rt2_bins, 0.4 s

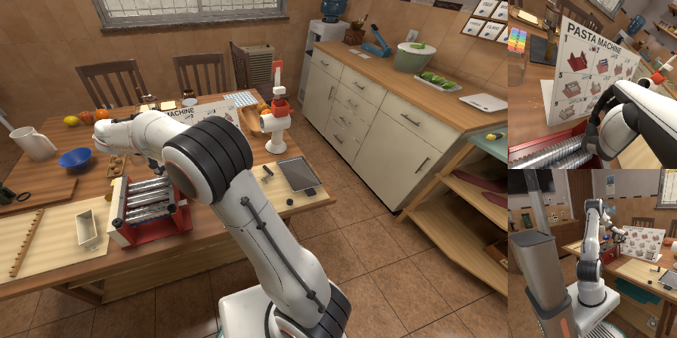R 679 279 129, 2 0 -100, 75 -67 1, 8, tips 25 47 154, 25 87 155, 9 64 89, -15 60 80, -31 59 73. Base. Head -18 46. Camera 20 135 725, 66 -21 -72, -30 -95 0

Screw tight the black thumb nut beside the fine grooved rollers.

0 129 131 129 128 129 116 255 129 129 127 128 128 128 128 128 128 128 128 128 128 128 128 128 128 128 128 128
